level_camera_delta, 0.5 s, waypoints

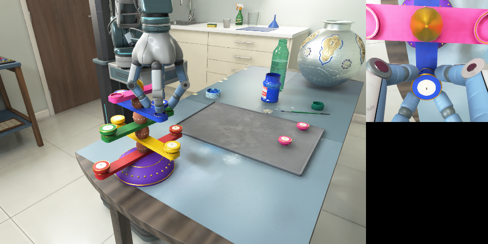R -56 223 559, 0 100 0, 100 0 3, 37, tips 0 -29 157, 28 0 157, 0 27 157, -28 0 157. Base. Camera 458, 0 45 89, 100 1 0

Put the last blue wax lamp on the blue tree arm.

R500515500499500500502t500498500i502500500m500502500r498500500 B500500500
